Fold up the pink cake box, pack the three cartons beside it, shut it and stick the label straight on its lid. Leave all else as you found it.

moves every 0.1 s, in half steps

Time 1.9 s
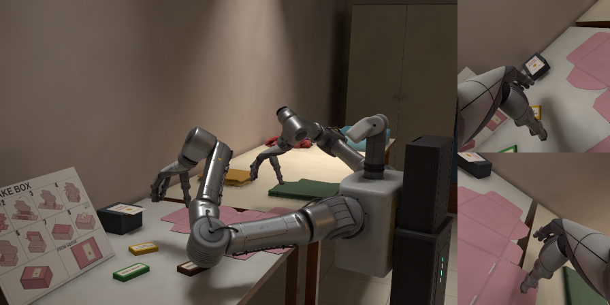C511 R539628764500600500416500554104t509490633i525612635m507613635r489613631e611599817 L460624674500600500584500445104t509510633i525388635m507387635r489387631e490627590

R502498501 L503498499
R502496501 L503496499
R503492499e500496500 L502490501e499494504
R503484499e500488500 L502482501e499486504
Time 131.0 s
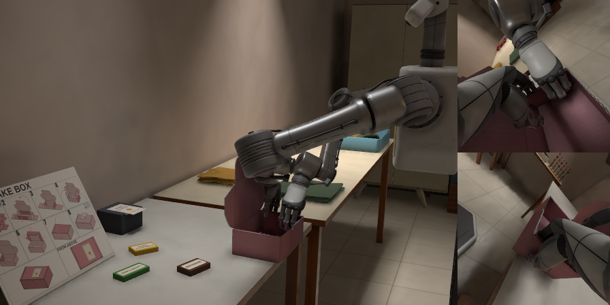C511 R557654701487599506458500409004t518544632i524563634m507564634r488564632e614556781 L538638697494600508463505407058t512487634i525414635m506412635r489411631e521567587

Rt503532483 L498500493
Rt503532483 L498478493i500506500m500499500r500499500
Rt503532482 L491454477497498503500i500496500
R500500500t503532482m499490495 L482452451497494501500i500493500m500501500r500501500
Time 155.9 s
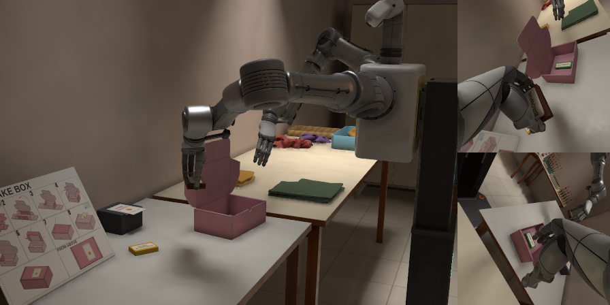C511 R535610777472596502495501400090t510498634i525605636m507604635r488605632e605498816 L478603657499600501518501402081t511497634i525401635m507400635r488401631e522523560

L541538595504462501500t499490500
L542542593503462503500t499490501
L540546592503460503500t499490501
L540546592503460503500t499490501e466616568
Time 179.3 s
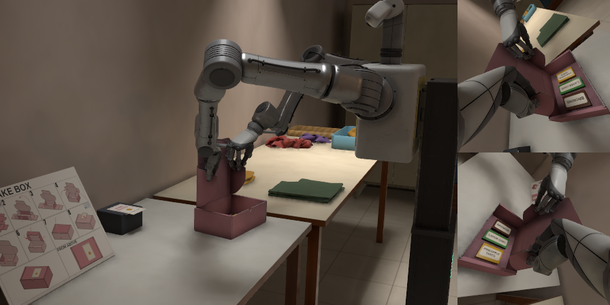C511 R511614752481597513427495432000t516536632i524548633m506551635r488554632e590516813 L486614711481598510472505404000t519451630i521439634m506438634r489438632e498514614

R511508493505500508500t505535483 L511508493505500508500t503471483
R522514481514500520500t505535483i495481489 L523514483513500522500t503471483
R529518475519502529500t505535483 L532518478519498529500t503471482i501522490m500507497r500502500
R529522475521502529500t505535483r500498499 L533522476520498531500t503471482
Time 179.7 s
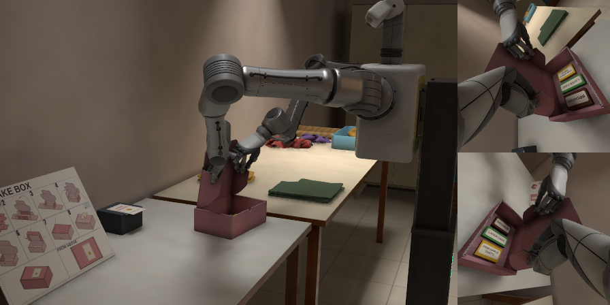C511 R515616749467592523428491432000t516536632i523548633m506551635r488553632e592525816 L490617709466592520471510405000t519451630i522438634m506438634r489438632e498523604

R527524478519500529500t505535483i495480488r500498500 L530526477520500531500t503470482
R529526481518500531500t505535483r500499500 L529528479520500531500t503471482r500503499
R529530481518500531500t506535483e498576495 L528530483518500531500t503471482r500504499
R526532482520500531500t506535483e490572488 L525532484518500531500t503471482
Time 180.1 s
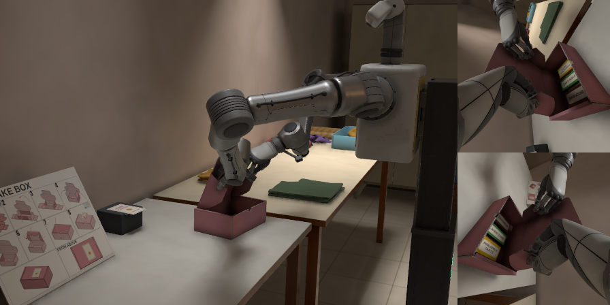C511 R520621745448578535430485430000t516536632i523548633m506551635r489553632e593540816 L495621705447578532468516407000t519451630i524438634m507438634r489438632e503544590

R523532483520500531500t506535483m499488493 L525534486521500529500t503470482
R523534485521500529500t506535483 L523536485521500529500t503470482
R521536484519500529500t506535483i495479488 L522536487520500531500t503470482
R520538486518500531500t506535483r500499500 L519538488520500531500t503470482
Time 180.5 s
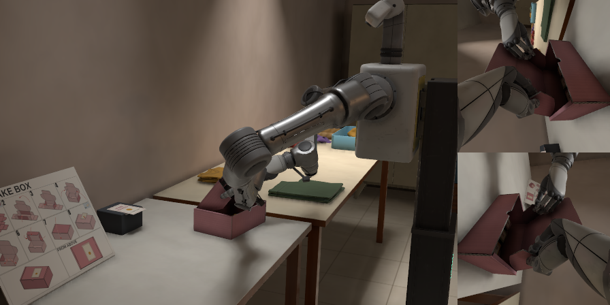C511 R524627742433559544434480427000t516536632i523548634m506550635r489553632e592556813 L499628703431559542464523410000t519451630i524438634m507438634r489438632e513566581

R519538488520500531500t506535482e494576470 L519538490520500531500t503470482r500503499
R517538489520500531500t505533485i495481489m500489493e493570467 L517540489518500531500t503470482
R512528492513500522500t502515495i498491496m500495497r500499500 L512530492513500522500t503470482
R506512496t500499500i500501500m501500500 Lt503470482
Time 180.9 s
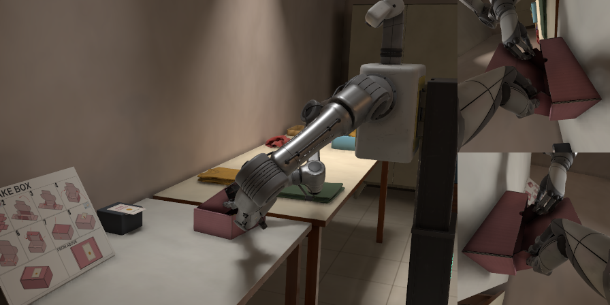C511 R526633741424541550438477425000t516535633i524548634m505551635r489553633e592570807 L501634701422541548460526412000t519451630i524438634m507438634r489438632e523581577

R503502499502500501500m500501500r500501500 Lt503470481
Ri500503501m500501500 L504500501500500500500t503470481
Rt500502499m500502500r500502499 Lt503470481i497522489
Ri501507502m500502500r500502500 Lt503470481m499507497
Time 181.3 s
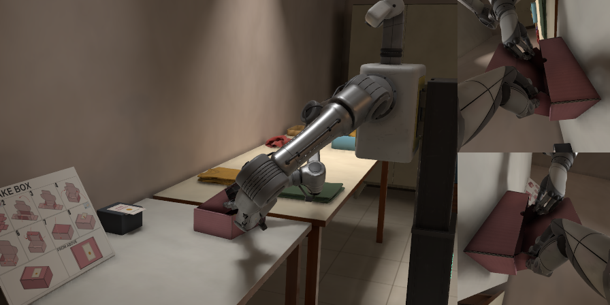C511 R526633741424541550438477425003t515531633i523548633m506552635r489554632e592570807 L501634701422540548459526412000t519451630i527439634m507438634r489438632e523582577

Rt500500499i501508501m500504500r500506500 Lt503470481i496522489
Rt500500499i501507501r500507500 Lt504469481i493520490r500503500
Rr500506500 Lt504469481
Rt500501499i500501500m500501500r500505501 Lt504469481r500501500
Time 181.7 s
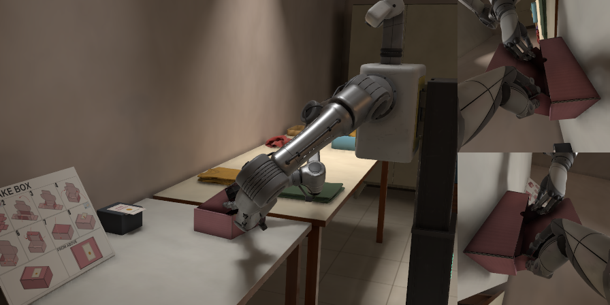C511 R526633741424541550438477425011t515528633i524554634m506556635r489560632e592570807 L501634701422540548460526412000t518452631i531441634m506438634r489437633e523582577

Rt500499500i500508500m500508500r500509500 Lt504468481m500506498r500498500
Rt500500501i501511501m500511501r500513500 Lt504468481i490519490
Ri501510501r500511499 Lt505468480i490520490r500503499
Rt500501501i501507501m501506500r500510499 Lt505468480i491521489m500507497r500507498
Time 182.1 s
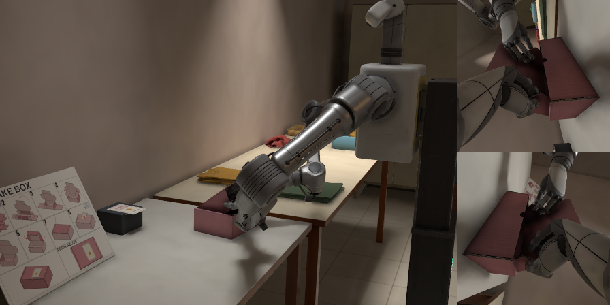C511 R526633741424541550438477425024t515526634i525565635m506566636r489571631e592570807 L501634701422541548459526412000t519451630i525439634m506437635r489436633e523582577

R506496496t500500501i500505501m501504500r500508499 Lt505469481
R512494492i500504500 Lt505469481r500503499
R516490487t500499500i500505500m500504500r499506500 Lt505468480r500501500
R521488484t500501500i500502500m500502500r499501500 Lt505468480i493523488
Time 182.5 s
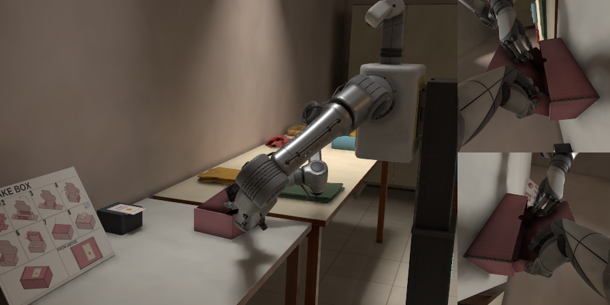C511 R528632739424541550438477425032t514523635i525571635m507571635r489579630e592571807 L501634701422541548459526412000t519452630i528439634m507438635r489436633e523582577

R532482478t500498500i500504500m500504500r499502500e500510496 Lt505468480
R547476473t500500499i500502500m500502500r500498501e500512494 Lt505468480
R559476490t500497499i500504500m500504500e518508505 Lt505468480
R570478518t500499500i500502500m500502500r500497501e538494525 Lt505468480r500501499
